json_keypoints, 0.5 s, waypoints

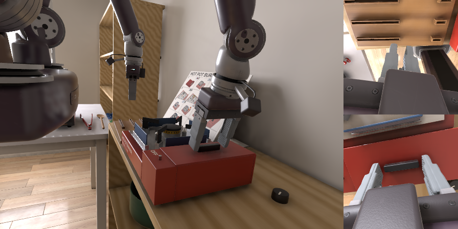R 423 -141 110, 0 27 -96, 100 1 0, 70. L 347 294 147, -1 -1 -100, -26 -97 1, 14. Base. Camera 158 -492 262, 41 88 -22, 91 -41 7
{"right": {"points": [423.5, -172.3, 225.3, 378.1, -140.9, 109.7, 467.8, -140.2, 109.4]}, "left": {"points": [347.9, 294.7, 267.0, 342.8, 277.7, 147.1, 351.5, 310.3, 146.8]}, "base": [0.0, 0.0, 0.000]}

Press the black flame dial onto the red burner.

{"right": {"points": [485.7, -203.7, 238.4, 446.3, -193.3, 119.3, 521.3, -179.7, 120.1]}, "left": {"points": [347.7, 294.8, 267.1, 342.6, 277.7, 147.2, 351.3, 310.3, 146.9]}, "base": [0.1, 0.0, 0.000]}
